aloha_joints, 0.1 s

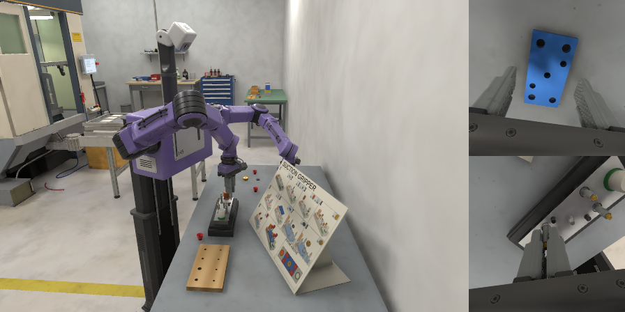R joints 121 1 63 119 -54 -64 -49, 287 51 128, 0 0 -100, -17 -99 0, 9. L joints 80 69 78 111 -76 -85 -44, 443 308 40, 0 0 -100, 92 -38 0, 76. Torso joints 821. Base. Camera 887 -926 689, -48 81 -34, 86 50 -2
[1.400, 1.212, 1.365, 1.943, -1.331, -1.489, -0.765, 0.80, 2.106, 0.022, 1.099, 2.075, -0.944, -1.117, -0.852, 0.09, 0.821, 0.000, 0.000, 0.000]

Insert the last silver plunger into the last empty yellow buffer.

[1.398, 1.212, 1.365, 1.942, -1.333, -1.486, -0.766, 0.80, 2.082, -0.022, 1.105, 2.073, -0.979, -1.107, -0.857, 0.00, 0.821, 0.000, 0.000, 0.000]
